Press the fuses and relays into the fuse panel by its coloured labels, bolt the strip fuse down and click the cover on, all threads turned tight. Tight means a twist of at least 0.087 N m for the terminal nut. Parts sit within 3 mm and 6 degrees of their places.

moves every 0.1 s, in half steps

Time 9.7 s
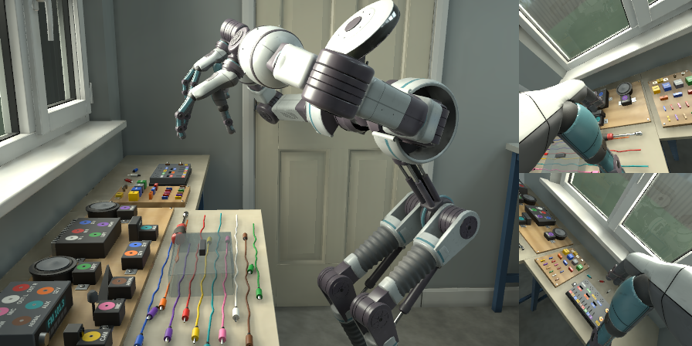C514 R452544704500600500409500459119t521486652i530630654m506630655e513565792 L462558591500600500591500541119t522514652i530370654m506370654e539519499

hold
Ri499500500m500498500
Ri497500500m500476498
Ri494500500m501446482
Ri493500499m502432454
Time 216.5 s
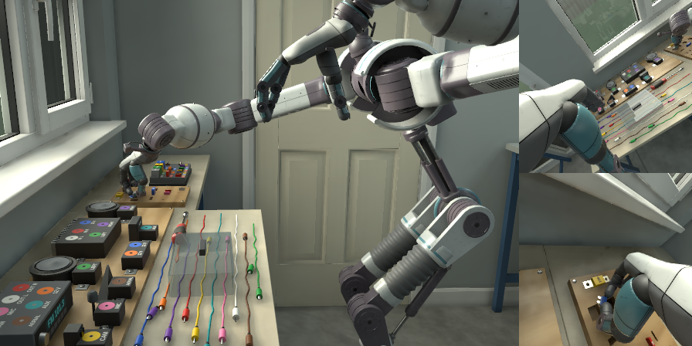C514 R400616627499600499431500572003t524540633i527574635m509554585e480564706 L521530479500600500600500500119t522514652i530370654m506370654e659496478

Rt500498500i500502500
Rt500496500i499505500m500500503
Ri499506500m500500505
Rm500500506
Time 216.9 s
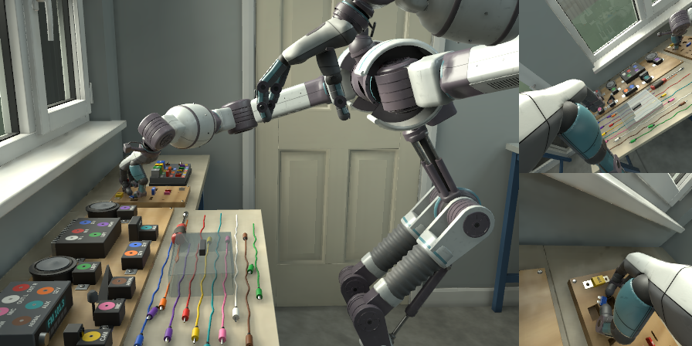C514 R400616627499600499431500572009t524536633i526579635m509554589e480564705 L521530479500600500600500500119t522514652i530370654m506370654e659496478

hold
Rm499500503
R500494502
R500480502
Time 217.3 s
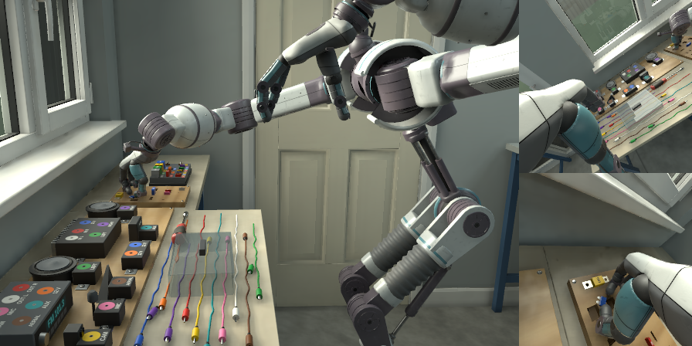C514 R400615627499600499431500572011t524536633i526580636m508554592e480564706 L521530479500600500600500500119t522514652i530370654m506370654e659496478

R502472504494500506500
R509478509481500519500e519508555
R517488515468500530500e537526586
R519496521462502538500e552542597
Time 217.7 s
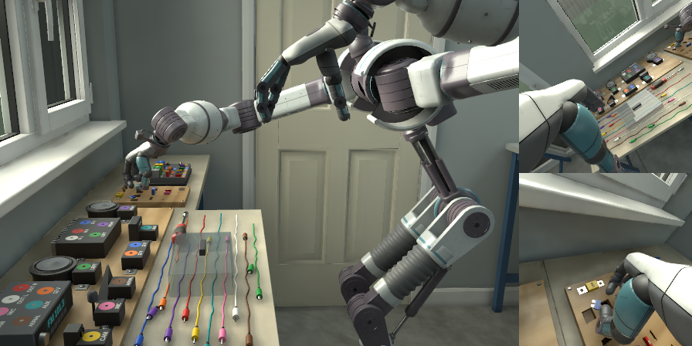C514 R401610628483597483431501572011t524536633i526580635m508554593e484565716 L521530479500600500600500500119t522514652i530370654m506370654e659496478

R519502521457502539500e562550596
R519506519457500539500
R517506517460500538500
R515506513466500532500
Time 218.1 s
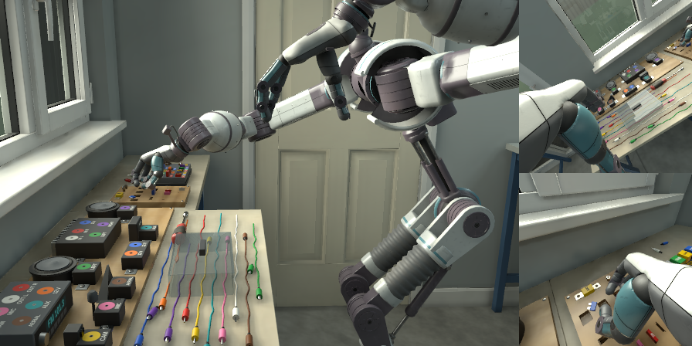C514 R404611631459580457431503572011t524536633i526580636m508554593e497576735 L521530480500600500600500500119t522514652i530370654m506370654e659496478

R509504509474500524500
R506504504487500513500
hold
hold
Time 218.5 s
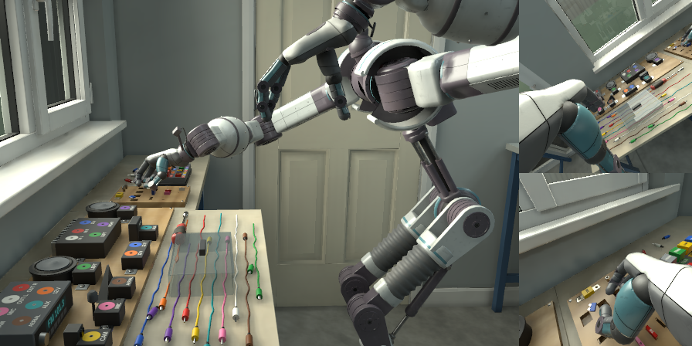C514 R405611632452573450430503572011t524536633i526580636m508554593e503581740 L521530479500600500600500500119t522514652i530370654m506370654e659496478

hold
hold
R487504489500498500500e491496489
R475510476e483498477
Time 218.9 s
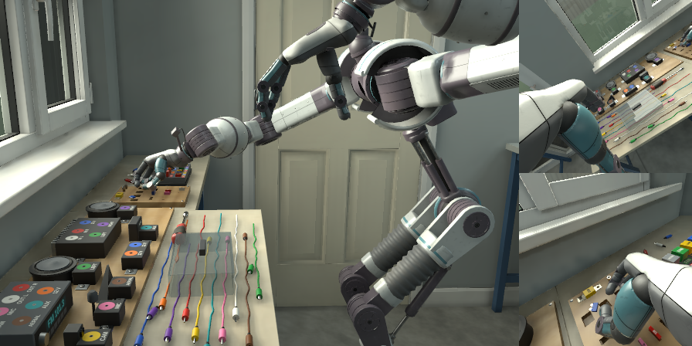C514 R403611630453572450430503571011t524536633i526580636m508554593e503580739 L521530480500600500600500500119t522514652i530370654m506370654e659496478

R472518472500496500500e484502473
R476524474500496500500
R485522487
R496520496
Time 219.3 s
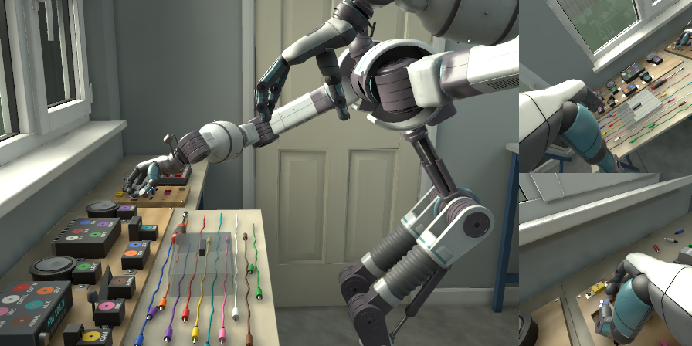C514 R399616626454573449429503570011t524536633i526580636m508554593e500582734 L521530479501600500600499500119t522514652i530370654m506370654e659496478

R502512500
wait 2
R500504500
Rt500502500i500498500
R500504500t500505500i501495500
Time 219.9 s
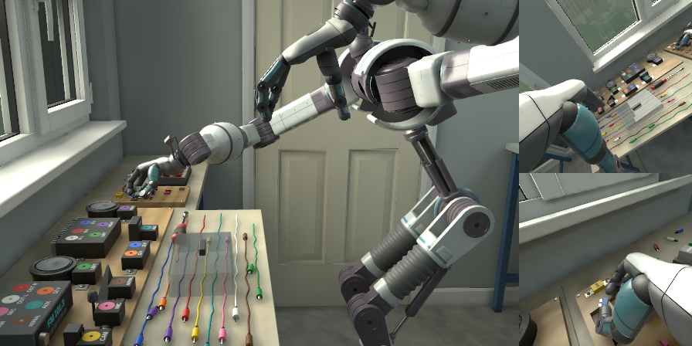C514 R399616626453572449429503570011t524536633i526580635m508554593e501582734 L521530479500600500600500500119t522514652i530370654m506370654e659496478

hold
Ri501495500
Rt499502500i500495500
Rt499502500i500495500
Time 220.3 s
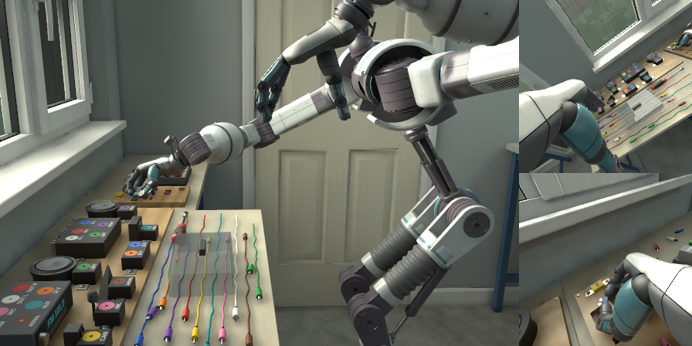C514 R399617626453572449429503570003t525540633i527574635m508554593e501583734 L521530479500600500600500500119t522514652i530370654m506370654e659496478

Rt499498500i499500500
Rt500501498i500498498m500500499
Rt500503498i501497498m501500496
R500498500
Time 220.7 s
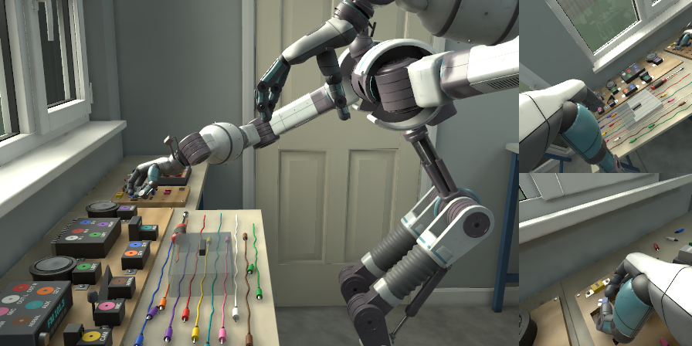C514 R399617626453572449429503570004t525540633i527574635m508554591e501583734 L521530479500600500600500500119t522514652i530370654m506370654e659496478

R500490500t500504499i501496499m500500496
R500482500m500500496
R500480500t500502499i500497499m500500496e494486504
R500486500i500498499m500500496
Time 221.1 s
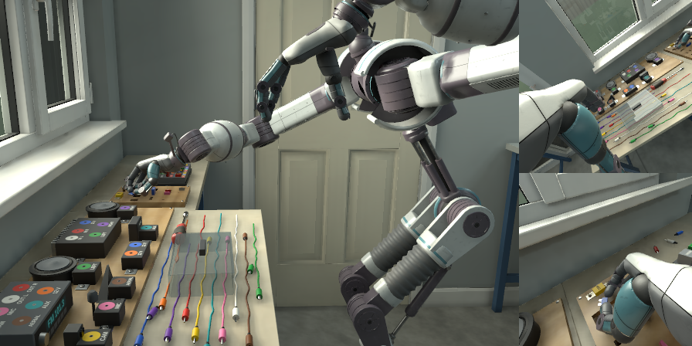C514 R399614626453572449429503570004t524540633i527573636m509554586e500581734 L521530479500600500600500500119t522514652i530370654m506370654e659496478

Rm500501498
hold
R500500500
R500496500
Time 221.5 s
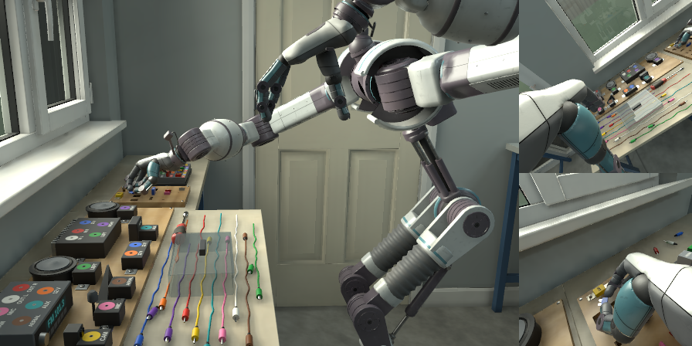C514 R399613626454572449429503570004t524540633i527574635m509555584e500580734 L521530479500600500600500500119t522514652i530370654m506370654e659496478

R502482500502498498500m500500501
R506466500508494495500
R516466497527484482500
R527478492546472469500e451426483
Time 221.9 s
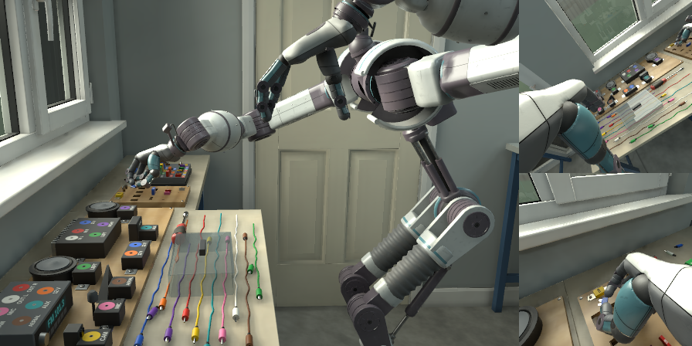C514 R402608626464583456423501564004t524540633i527574635m509555585e497576734 L521530480500600500600500500119t522514652i530370654m506370654e659496478

R531486486556466463500e442416466
R533490488560464462500e443420454
R535492486564464464500t500503499i500497498m500500499e446426441
R535492486566466468500m500500498e448430431
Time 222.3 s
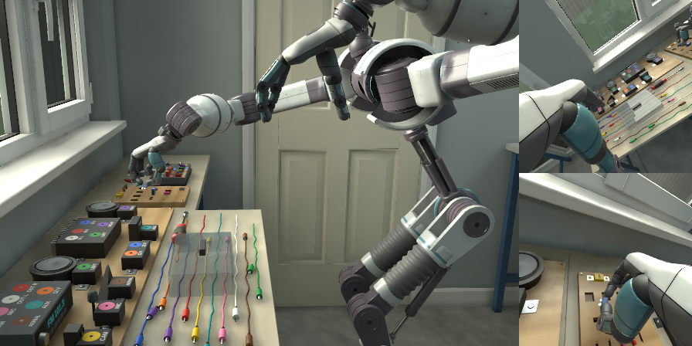C514 R410607625494600493409498541004t524540633i527574635m509555584e485559725 L521530480501600500600499500119t522514652i530370654m506370654e659496478

R537494484566466472500i501496498m500500497e451434421
R537496484568466476500t501504499m500500497e455440417
R539496482571468482500m500501497e461446413
R541498481571470490500i501495498m500501497e466444408
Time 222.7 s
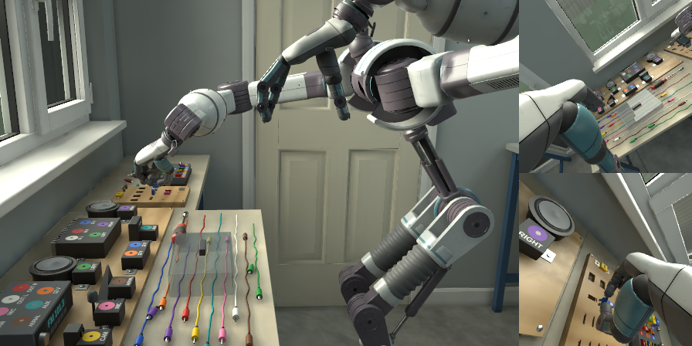C514 R419605624504590543401497517004t525540633i527573635m509556581e476546709 L521530480501600500600499500119t522514652i530370654m506370654e659496478

R539504480568470498500e470426408
R535512486562472502500e477438414
R523522491540482502500e488474439
R510532497516494501500t500504498i501496498
